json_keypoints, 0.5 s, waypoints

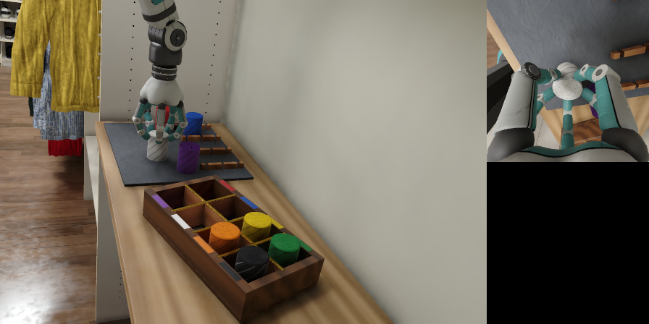R 500 256 77, 0 0 -100, 49 -87 0, 45, tips 0 -31 146, 28 -9 146, 18 25 145, -18 24 145, -29 -9 146. Base. Camera 358 -755 503, 32 85 -42, 95 -28 16
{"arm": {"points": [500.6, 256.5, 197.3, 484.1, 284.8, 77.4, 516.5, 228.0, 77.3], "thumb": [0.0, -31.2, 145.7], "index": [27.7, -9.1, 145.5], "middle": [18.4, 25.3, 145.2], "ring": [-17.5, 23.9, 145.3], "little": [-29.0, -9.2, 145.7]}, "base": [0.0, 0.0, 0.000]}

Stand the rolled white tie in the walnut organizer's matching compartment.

{"arm": {"points": [503.3, 233.6, 247.3, 491.8, 256.4, 127.4, 516.8, 212.4, 127.3], "thumb": [0.0, -25.0, 143.3], "index": [18.9, -6.3, 141.9], "middle": [12.0, 16.7, 141.2], "ring": [-12.1, 16.8, 141.7], "little": [-18.5, -6.1, 141.6]}, "base": [-0.5, -0.5, 0.000]}
